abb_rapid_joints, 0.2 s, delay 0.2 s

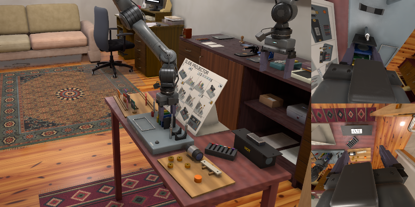R joints 69 73 -89 93 -71 -7 109, 417 -487 386, 0 0 -100, 0 -100 0, 94. L joints 28 -5 -95 52 -42 -45 30, 233 -76 82, 1 0 -100, -99 16 -1, 49. Torso joints 728. Base. Camera -540 -1175 718, 50 77 -39, 84 -54 1
T_ROB_R: MoveAbsJ [69.3,73.3,-89.0,93.0,-71.4,-6.8,108.6], vmax, fine, tool0;
T_ROB_R: g_MoveTo 94.0;
T_ROB_L: MoveAbsJ [28.2,-4.7,-95.0,52.0,-42.1,-45.4,29.5], vmax, fine, tool0;
T_ROB_L: g_MoveTo 49.2;
Set_torso [727.9];
Set_base [0.0,0.0,0.0];

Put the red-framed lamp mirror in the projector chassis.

T_ROB_L: MoveAbsJ [28.2,-4.7,-95.1,52.2,-42.0,-45.5,29.6], vmax, fine, tool0;
T_ROB_L: g_MoveTo 64.2;
Set_base [0.0,-0.1,0.0];
